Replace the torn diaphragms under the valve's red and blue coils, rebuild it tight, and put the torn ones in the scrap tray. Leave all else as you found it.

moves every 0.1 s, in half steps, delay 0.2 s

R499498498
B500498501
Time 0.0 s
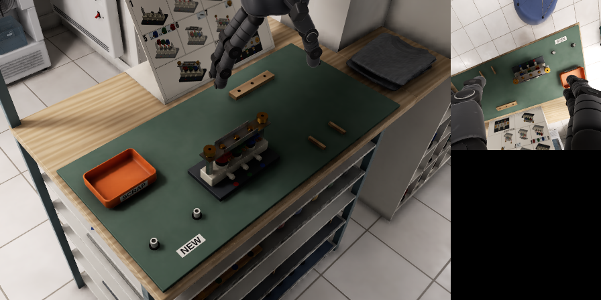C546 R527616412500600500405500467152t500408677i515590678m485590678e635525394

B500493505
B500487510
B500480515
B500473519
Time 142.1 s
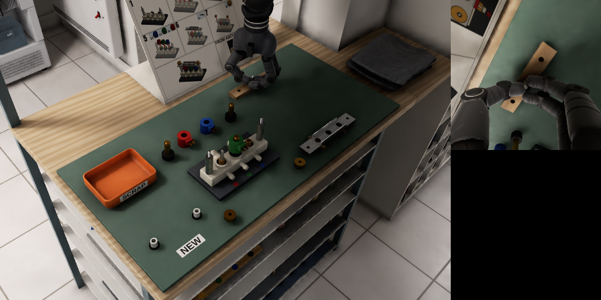C546 R529689493502600501595499470000t500488659i515510661m485504658e629561480

Rt500498500i500502500m500502500
Rt500497500i500503500m500503500
Rt500496500i500505500m500505500
Rt500495500m500508501
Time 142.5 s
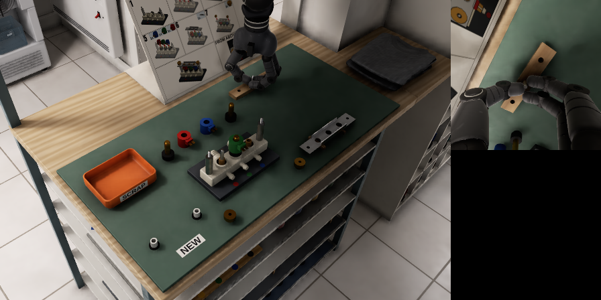C546 R529689493502600501595499470000t500486659i515511661m485505658e629561480

Rt500497500i500503500m500507502
Rm500506502
Ri500500499m500503501
R500480497t500501500
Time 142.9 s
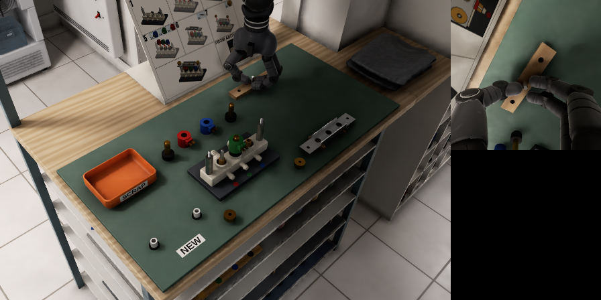C546 R529689493502600501595499470010t500482659i515515661m485513659e629560480

R500454497m500501500
R498426489
R496410479500502500500e503454483
R490408457
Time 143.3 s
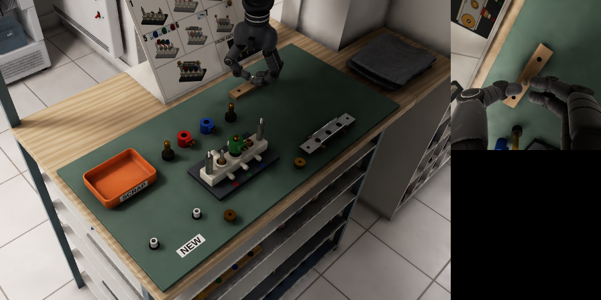C546 R529685493502600501595499470010t500482659i515515660m485515660e630558480

R482416434500504500500
R479436413501506499500
R476456402500506497500
R472468394500506497500
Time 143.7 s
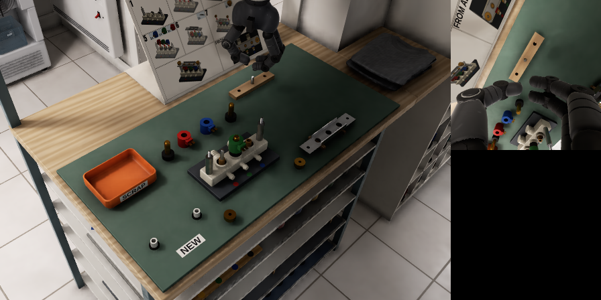C546 R527666483501600502595500468010t500483659i515515660m485515660e631548476

R474480393499508499500e460488478
R472488392499508499500
R472492389499508499500
R474496390499506499500
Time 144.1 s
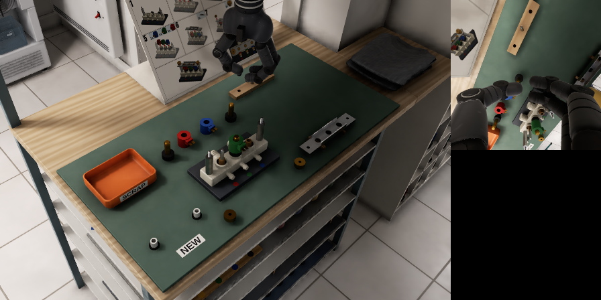C546 R521660461502600502593499463010t500483659i515515660m485515660e625543472

R472498392499506499500e450494470
R472500389500508500500e445472453
R471498390500508500500e444474452
R475500392499506499500e445494461
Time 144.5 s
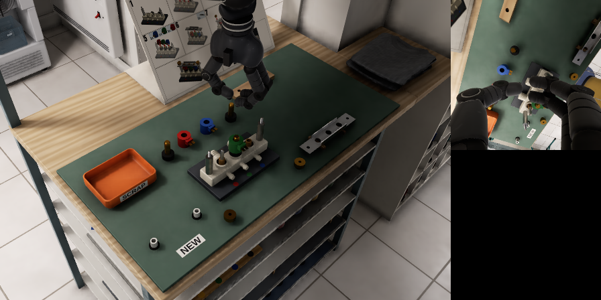C546 R516660439503600502591498458010t500483659i515515660m485515660e615542466

R476504399499506499500e446510469
R481510419500506500500e454516477
R488514443e467516485
R492510469e480514494
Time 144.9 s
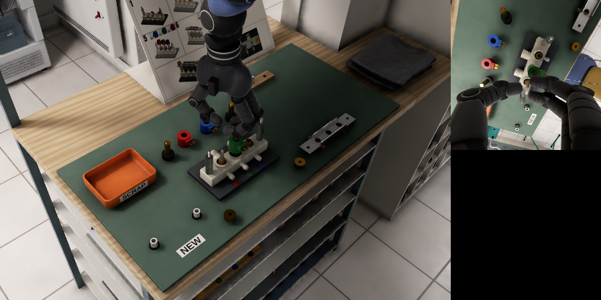C546 R510661417504600502588497453010t500483659i515515660m485515660e604538456

R498504486e492510500
hold
R501498499
hold
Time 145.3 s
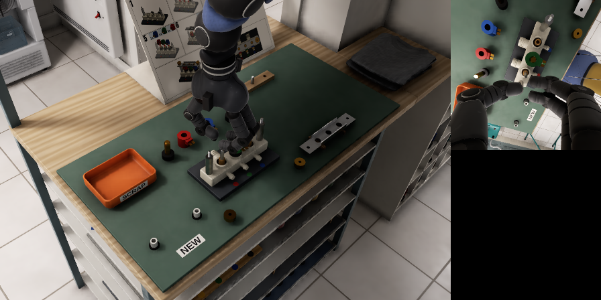C546 R509663412504600502588498453010t500483659i515515660m485515660e599540454

R499506499
R499516499
R501536499
R501556499
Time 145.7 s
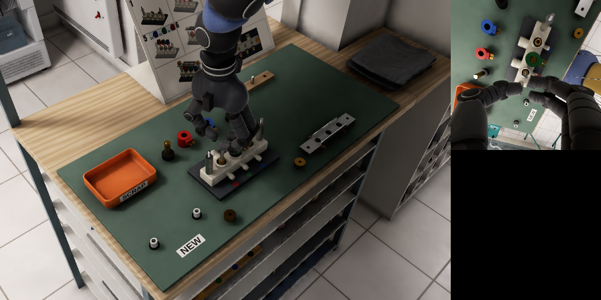C546 R509664412504600502588498453010t500483659i515515660m485515660e599540454

R500558497
R499540496
R502518496
R502506496
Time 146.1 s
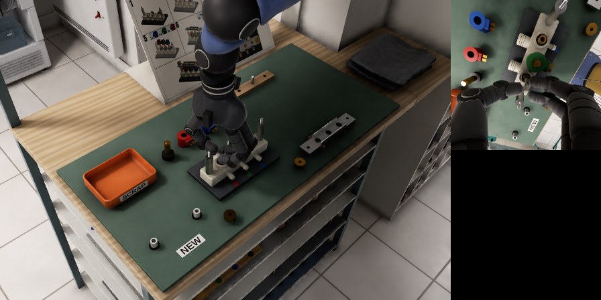C546 R509675412504600502588497453010t500483659i515515660m485515660e596547456

hold
Rt500501500i500499500m500499500
Rt500505500i500495500m500495500
Rt500505500
Rt500505500i500495500m500495500
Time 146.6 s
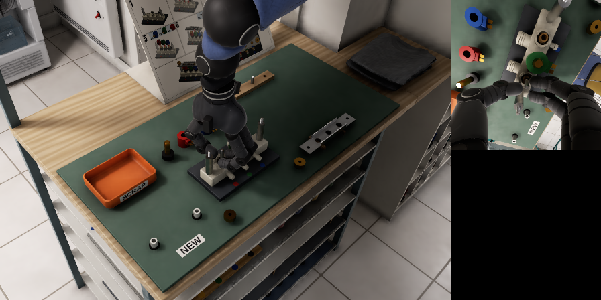C546 R509677412504600502588498453010t500483659i515515660m485515660e595549456

Rt500504500i500495500m500495500
Rt500500499i500499499m500500499
Rt500501498i500498498m500500499
Rt500503496i500496496m500499498
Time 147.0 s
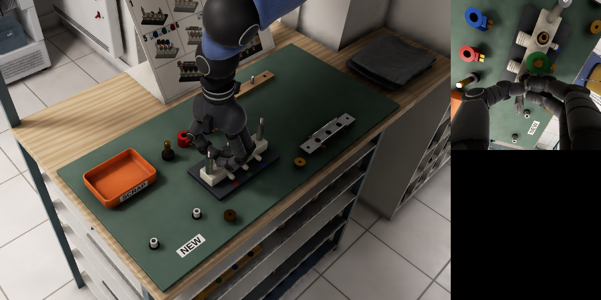C546 R509677412504600502588498453000t500488659i515511661m485509660e595549456

Ri500497498
Rt500504498i500495498m500497499
R500490497t500502499i500496499m500499500e500494497
R500480497t500501500i500497499m500501501
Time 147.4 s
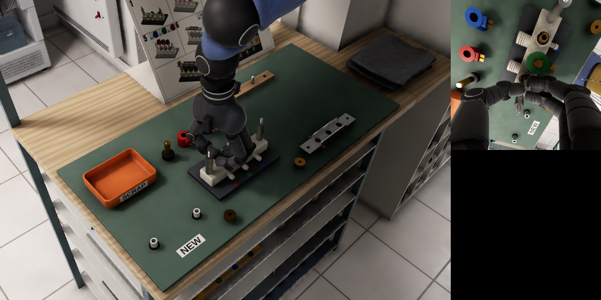C546 R509677412504600502588498453000t500488658i515511660m485508658e595549456

R500462497
R501446499
R501434499
R500430497
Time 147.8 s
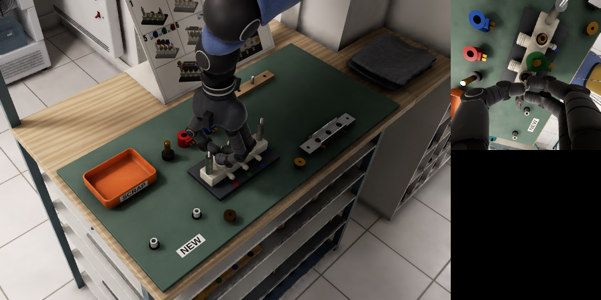C546 R509675412504600502588498453000t500488658i515511660m485508659e596546456

R501442510e516470493
R505462531e521478502
R510480557
R513488581
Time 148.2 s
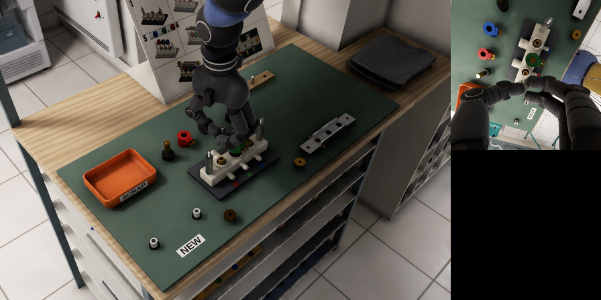C546 R509660413504600502588498453000t500488658i515511660m485508659e601538454

R514490597
R515492601
R515496601e533504524
R515496601e529504519
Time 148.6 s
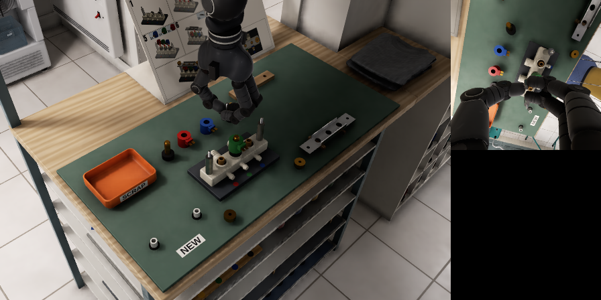C546 R511657429504600502588498453000t500488658i515511660m485508659e608537459

R517500602501502499500i500497498e526508519
R517506602m500499500e522514521
R515514601e518520522
R515524598t500502499i500496498e512526522
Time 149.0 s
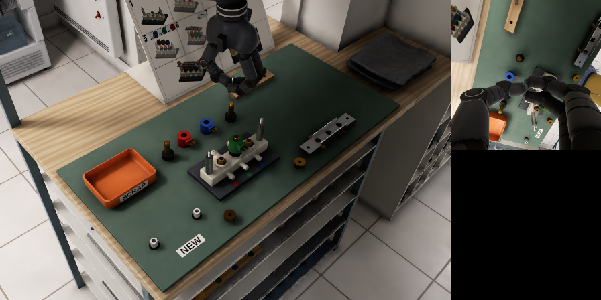C546 R514657451504600501588497452000t500488658i515511660m485508659e615538464

R513540590e506534521
R510556581t500503499e501542521
R509572563i500495498m500499500
R509580541t500504498i500495497m500499499
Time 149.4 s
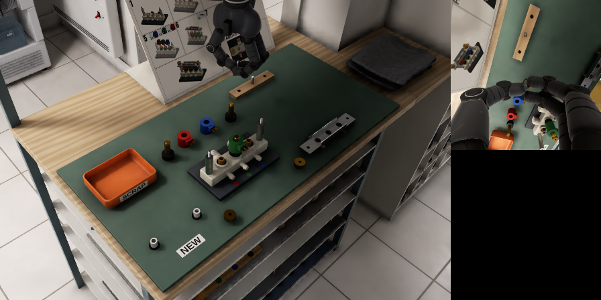C546 R517663473505600501588497452000t500488658i515511660m485508659e619542468

R504572521
R503554506i500494497m500499499
R501530499e497538514
Rt500503499i500495498m500500501
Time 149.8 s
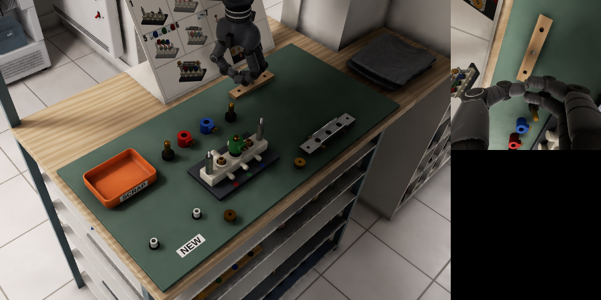C546 R519679483505600501588496452000t500488658i515511660m485507658e618552472

R500498497t500501500i500496498m500501501
hold
hold
R501502499503500500500
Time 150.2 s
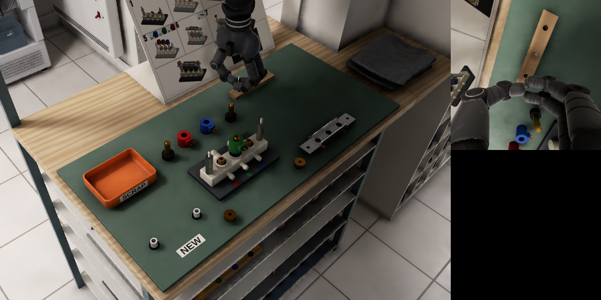C546 R519683484504600502588497452000t500488659i515511660m485507659e618556474

R506506503504500502500
R506512503506498503500
R504520502504498502500t500502499
R500524497
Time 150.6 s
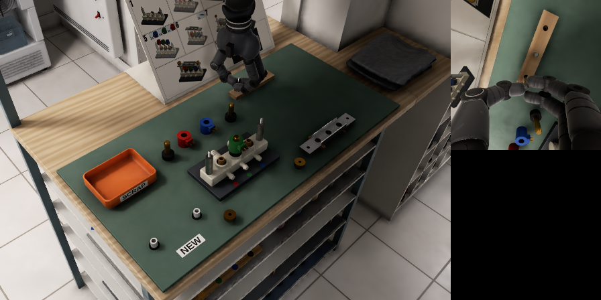C546 R519684484504600503588498452000t500488659i515511660m485507659e618556474

R497520497
R499512499
hold
hold
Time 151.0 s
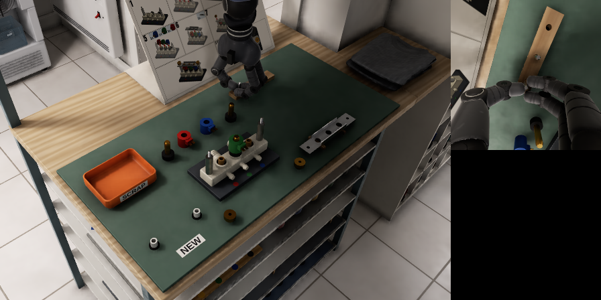C546 R519689485503600505588499453000t500488659i515511660m485507659e618559475

Ri500497498
R502498496t500501500i500499500
Rt500499500i500501500m500501500
Rt500497500i500502500m500503500
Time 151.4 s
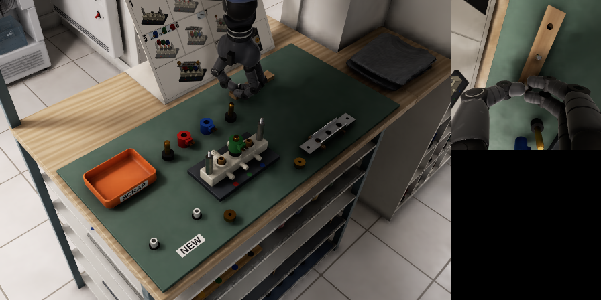C546 R519689485503600505588500453000t500488658i515511660m485507659e618559475

Rt500496500i500504500m500504500
Rt500496500i500504500m500504500
Rt500496500m500503500
hold
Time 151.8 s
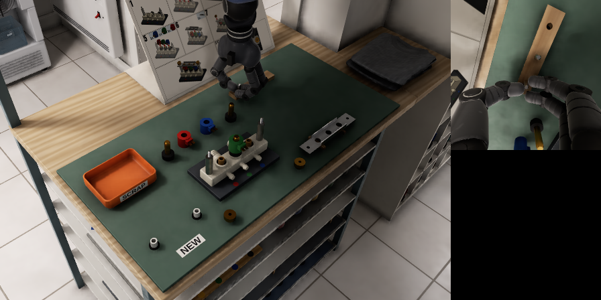C546 R520689485503600505588500453004t500485658i515514660m485510659e618559475

R500488497t500497501
R500464497
R500436494t500499501i500501500m500503501
R498414486m500504501e505456485
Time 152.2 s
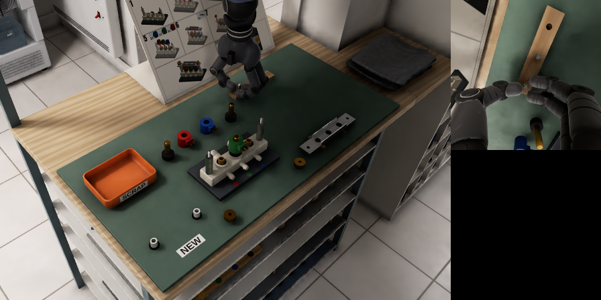C546 R520688485503600505588500453010t500482658i515516660m485512659e618559475

R495406469499502499500t500501500e499450479
R490410443
R487424419497502500500
R486444403
